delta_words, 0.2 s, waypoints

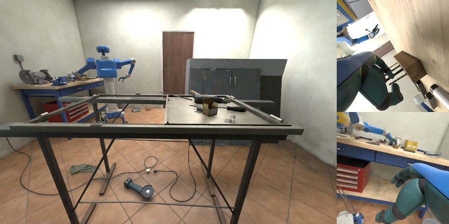R -1032 294 2775, -38 81 -44, -92 -27 29, 76, tips 15 1 124, 21 92 125, 4 92 125. L -1783 198 2811, 12 26 96, -99 -6 14, 6, tips 18 -31 106, 18 -62 108, 7 -44 69. Base. Camera 1167, 0 34 94, 100 -1 0

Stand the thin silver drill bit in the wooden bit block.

R close 1t500500500i500500500m500499500 L left 1 up 2 near 8 open 1t500500500i500500500m500500504 B500500500
